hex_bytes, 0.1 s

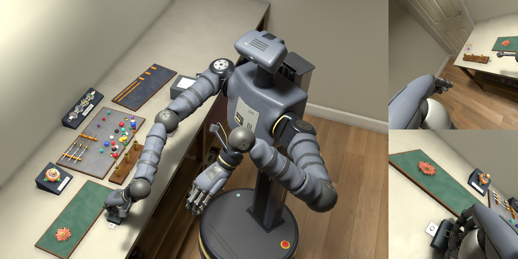R -285 1403 989, -3 100 1, -93 -3 37, 3, tips 17 33 106, 18 59 108, 6 45 65, -10 42 57, -22 41 52. L 43 1046 801, 0 100 0, 83 0 57, 96, tips 15 12 123, 21 -106 124, 4 -106 125, -13 -107 122, -28 -104 102. Base. Camera 1420, 1 69 72, 100 -1 0

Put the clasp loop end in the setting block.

800800800800800800F217F37E5801800827800800800800800800800800800800800800800800800800000800800800800800800800800800800800800800800800800800800
